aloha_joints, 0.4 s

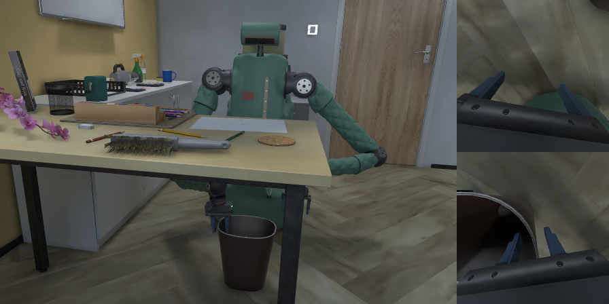R joints 22 19 -37 100 33 -102 41, 684 -76 239, 0 10 -99, 0 -99 -10, 45. L joints 0 51 -43 132 35 -91 57, 390 240 225, 0 0 -100, 0 -100 0, 110. Torso joints 264. Base. Camera 1978 174 958, -95 -16 -27, -18 98 2
[0.004, 0.893, -0.754, 2.301, 0.604, -1.593, 0.997, 1.00, 0.387, 0.328, -0.641, 1.746, 0.580, -1.778, 0.712, 0.41, 0.264, 0.000, 0.000, 0.000]

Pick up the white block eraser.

[0.004, 0.893, -0.754, 2.302, 0.604, -1.593, 0.998, 1.00, 0.430, 0.353, -0.639, 1.842, 0.630, -1.870, 0.772, 0.78, 0.264, 0.000, 0.000, 0.000]
